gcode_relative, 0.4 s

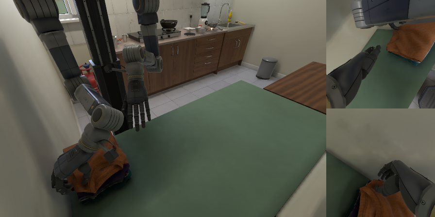R 506 -296 895, 1 -19 -98, 6 -98 20, 27, tips 15 25 124, 21 69 125, 4 64 124, -12 70 122, -28 72 109. L 377 -26 962, 0 0 -100, -90 44 0, 30, tips 56 -104 74, 26 -143 97, 5 -154 102, -17 -145 97, -39 -120 89. Base. Camera 838 -181 1354, -67 42 -61, 54 84 -2

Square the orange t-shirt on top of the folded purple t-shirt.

T1 G91 G1 X-1.1 Y2.7 Z26.2 A0.0 B0.0 C0.0 S33.6
T1 M100 (middle) 0.2 4.0 1.1
T2 G91 G1 X0.0 Y0.0 Z0.0 A0.0 B0.0 C0.0 S29.3
